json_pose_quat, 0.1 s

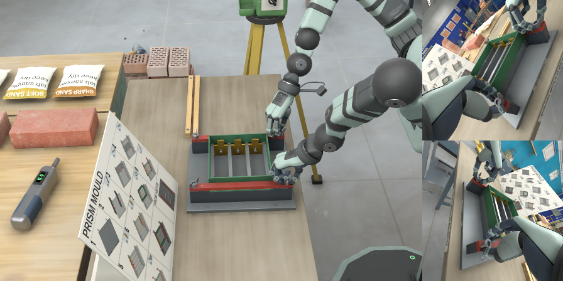R 449 -99 78, -1 1 -100, 70 72 0, 14, tips 7 26 104, 20 48 104, 7 58 107, -8 34 53. L 446 106 79, 1 -1 -100, -94 33 -1, 17, tips 13 -24 105, 20 -53 106, 5 -54 105, -8 -34 55. Base. Camera 582 1163 1065, 4 -78 -63, -100 -1 -5
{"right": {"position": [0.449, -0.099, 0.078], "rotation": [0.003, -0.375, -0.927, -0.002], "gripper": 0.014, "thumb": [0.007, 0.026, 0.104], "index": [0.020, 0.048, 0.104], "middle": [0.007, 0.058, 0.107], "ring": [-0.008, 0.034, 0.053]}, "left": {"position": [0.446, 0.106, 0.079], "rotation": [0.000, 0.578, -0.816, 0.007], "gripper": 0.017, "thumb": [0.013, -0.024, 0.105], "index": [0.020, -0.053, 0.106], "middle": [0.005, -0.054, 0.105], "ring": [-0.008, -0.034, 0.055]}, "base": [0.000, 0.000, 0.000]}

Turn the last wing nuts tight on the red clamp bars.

{"right": {"position": [0.450, -0.099, 0.078], "rotation": [-0.001, -0.563, -0.826, 0.003], "gripper": 0.000, "thumb": [0.014, 0.043, 0.098], "index": [0.019, 0.043, 0.102], "middle": [0.005, 0.044, 0.101], "ring": [-0.008, 0.034, 0.051]}, "left": {"position": [0.447, 0.109, 0.078], "rotation": [0.001, 0.512, -0.859, 0.007], "gripper": 0.000, "thumb": [0.013, -0.029, 0.105], "index": [0.019, -0.048, 0.105], "middle": [0.005, -0.049, 0.105]}}
